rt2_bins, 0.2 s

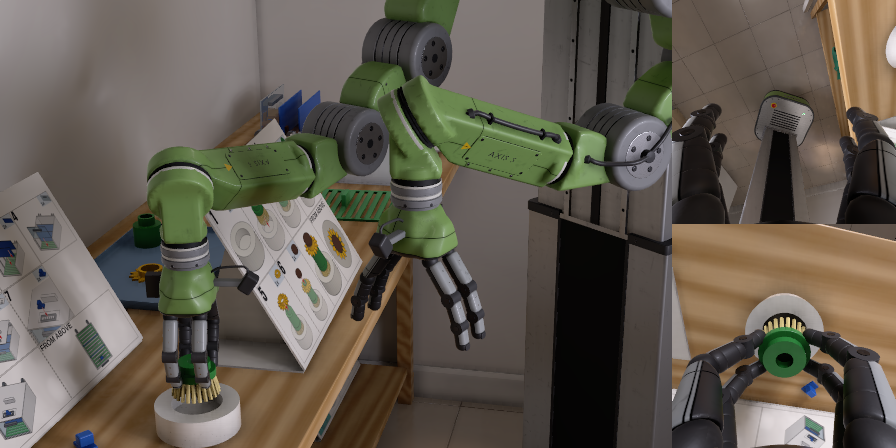R 597 -95 86, 0 0 -100, 65 76 0, 37, tips 19 -26 146, 18 27 146, -18 27 146, -18 -26 146. L 413 133 181, 0 0 -100, 29 -96 0, 126, tips 18 74 147, 18 -74 147, -18 -74 147, -18 74 147. Base. Camera 1219 1067 757, -56 -76 -34, -80 60 -3

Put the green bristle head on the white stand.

0 128 128 125 128 128 128 211 128 128 128 128 129 128 128 129 128 128 128 128 128 128 128 128 128 128 0 128 128 128 128 128 128 128 128 128 128 128 128 128 128 128
